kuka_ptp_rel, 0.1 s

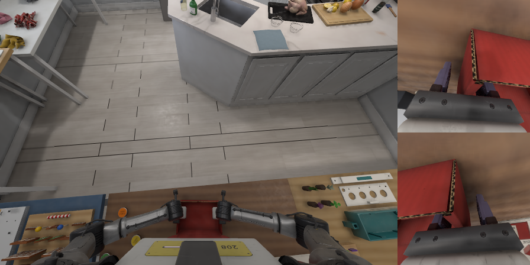R joints 1 34 -82 106 21 -75 78, 52 -121 36, -26 0 -96, 0 -100 0, 49. L joints -5 32 -74 105 19 -78 71, 55 115 35, -26 0 -97, -1 -100 0, 49. Torso joints 601. Base. Head 0 69. Camera 216 0 924, 36 0 -93, 0 -100 0

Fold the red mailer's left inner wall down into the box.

R: PTP_REL {A1 0.04, A2 -0.24, A3 0.01, A4 -0.27, A5 0.00, A6 0.03, A7 -0.05}
L: PTP_REL {A1 0.05, A2 0.08, A3 0.02, A4 -0.13, A5 0.07, A6 0.16, A7 -0.08}
SET_torso({t1 9.3})
